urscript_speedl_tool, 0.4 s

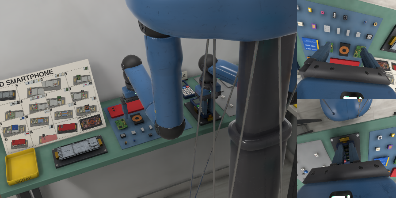R 161 959 1267, -1 100 0, -94 -1 -34, 20. L -129 923 1244, 0 100 0, -94 0 -34, 94. Base. Camera 1006, -5 57 82, 100 9 0

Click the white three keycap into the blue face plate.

speedl(in_tool([-0.017, -0.070, -0.046, 0.00, 0.00, 0.33]), a=5) # right
rq_move(191) # right
speedl(in_tool([0.000, 0.000, 0.000, 0.00, 0.00, 0.00]), a=5) # left
rq_move(0) # left
set_base([0.000, 0.000, 0.000])
